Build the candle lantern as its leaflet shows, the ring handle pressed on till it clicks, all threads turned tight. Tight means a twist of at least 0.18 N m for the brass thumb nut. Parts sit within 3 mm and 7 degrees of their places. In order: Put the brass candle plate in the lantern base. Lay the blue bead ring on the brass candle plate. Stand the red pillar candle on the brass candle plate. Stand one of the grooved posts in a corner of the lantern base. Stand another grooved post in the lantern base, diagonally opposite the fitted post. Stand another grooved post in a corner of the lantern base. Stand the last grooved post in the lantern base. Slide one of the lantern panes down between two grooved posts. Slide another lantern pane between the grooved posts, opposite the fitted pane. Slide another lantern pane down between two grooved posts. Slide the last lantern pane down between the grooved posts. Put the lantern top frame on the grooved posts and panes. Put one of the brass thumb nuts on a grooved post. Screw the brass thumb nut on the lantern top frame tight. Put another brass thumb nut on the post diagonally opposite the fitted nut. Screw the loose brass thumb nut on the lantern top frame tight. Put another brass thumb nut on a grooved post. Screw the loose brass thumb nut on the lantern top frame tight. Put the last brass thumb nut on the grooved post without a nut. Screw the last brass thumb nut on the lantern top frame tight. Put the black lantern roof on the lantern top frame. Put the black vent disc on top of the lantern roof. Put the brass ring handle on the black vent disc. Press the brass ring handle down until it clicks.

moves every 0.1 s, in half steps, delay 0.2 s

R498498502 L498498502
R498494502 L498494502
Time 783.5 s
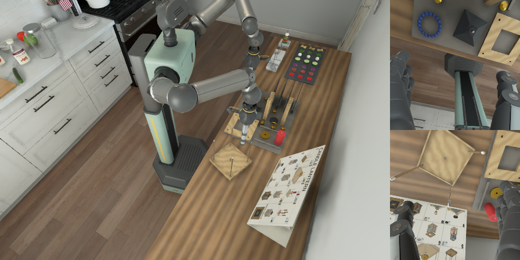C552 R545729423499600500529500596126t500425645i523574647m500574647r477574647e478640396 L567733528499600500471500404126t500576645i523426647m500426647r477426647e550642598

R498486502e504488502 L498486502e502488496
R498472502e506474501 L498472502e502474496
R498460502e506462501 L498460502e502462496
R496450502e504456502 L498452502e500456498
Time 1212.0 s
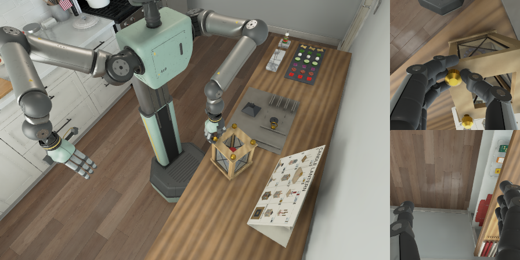C552 R371691363500600500594500465126t500425645i523574647m500574647r477574647e341600430 L509741425500600500598500521017t500516644i523496645m500482647r477488646e551630472

L506498499500618500500e479468494
L506498497500618498500
L504498496500618498500
L502498496500618500500e469470489
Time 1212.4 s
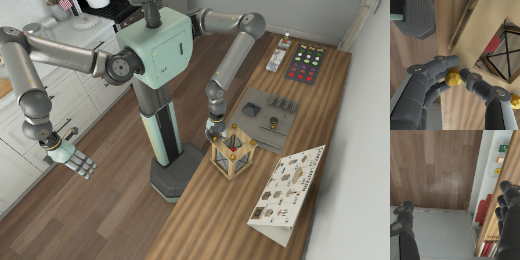C552 R371691363500600500594500465126t500425645i523574647m500574647r477574647e341600430 L510741424499600500579501438016t500516644i523497644m500482647r477488646e548623471

L500498496500618500500
L500498496498616500500
L498498496498618500500
L496498496500618498500e485496492
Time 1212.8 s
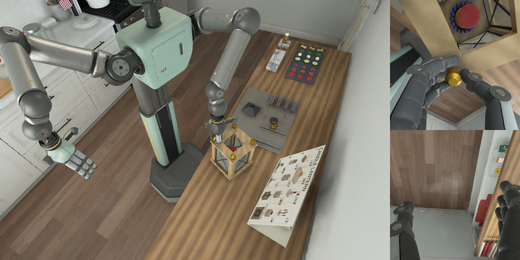C552 R371691363500600500594500465126t500425645i523574647m500574647r477574647e341600430 L511741422499600500492500400016t500516644i523497644m500482647r477488646e540616468

L496498498500616498500e500510496
L494498499500616500500e508512499
L494498499500616500500e506512497
L494498501500618500500e498504496
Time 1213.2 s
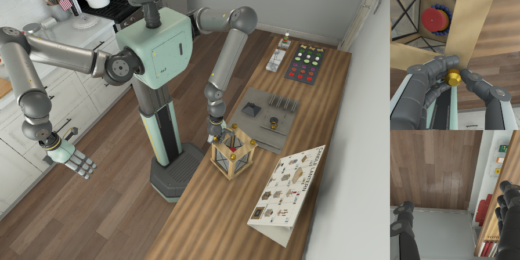C552 R371691363500600500594500465126t500425645i523574647m500574647r477574647e341601430 L510741421500600500425500434016t500516644i523497644m500482647r477488646e538615467

L494498503498620500500e498504498
L493498505498618500500e498504498
L495498506500618500500
L495498506500610498500t500494498m500505498r500503499
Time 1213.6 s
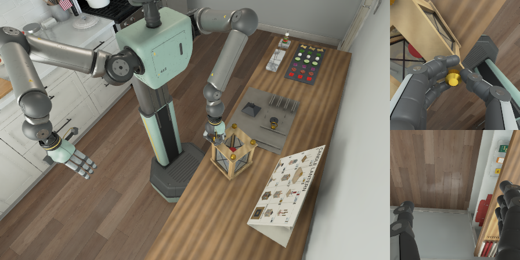C552 R371691363500600500594500465126t500425645i523574647m500574647r477574647e341600430 L508741421500600500401500514016t500516644i523497644m500482647r477489646e539617467

L497498506500568498500t500498500m500501500r500501500
L500498504500530500500t500500499m500499500r500499500
Lt500501500i500499500m500499500r500499500
Li500498500m500499500r500499500
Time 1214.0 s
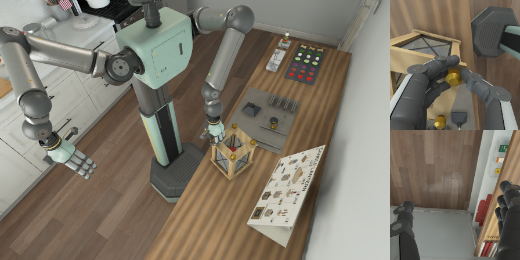C552 R371691363500600500594500465126t500425645i523574647m500574647r477574647e341600430 L507741421500600500429500571018t500517645i523497644m500482647r477488646e535614466

Lt500501500m500498500r500498500
Lt500503500i500496501m500496500r500496500
Lt500506500i500490501m500495500r500491500
Lt500506500i500486502m500497500
